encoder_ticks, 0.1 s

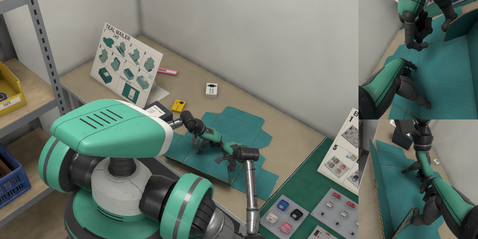R joints 20 36 -15 112 52 -71 -15, 497 -170 62, 7 7 -100, 75 66 10, 27, tips 15 18 107, 16 76 108, 6 44 74, -10 40 66, -21 39 60. L joints 53 7 -51 70 48 -61 -16, 564 -79 13, 2 0 -100, -53 85 -2, 69, tips 15 12 123, 16 -101 125, 6 -43 75, -10 -40 67, -22 -39 59. Torso joints 252. Base. Camera -482 -426 1269, 64 31 -70, 44 -90 0
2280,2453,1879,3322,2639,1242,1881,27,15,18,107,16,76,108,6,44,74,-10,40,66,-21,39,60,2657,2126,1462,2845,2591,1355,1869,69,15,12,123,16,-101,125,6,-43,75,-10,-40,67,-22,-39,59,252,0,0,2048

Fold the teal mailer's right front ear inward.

2286,2479,1911,3335,2679,1217,1877,27,16,18,107,16,76,107,6,43,74,-10,41,66,-20,39,60,2650,2125,1460,2830,2592,1367,1860,54,17,-5,127,16,-89,127,6,-43,74,-10,-40,66,-21,-39,60,252,0,0,2048
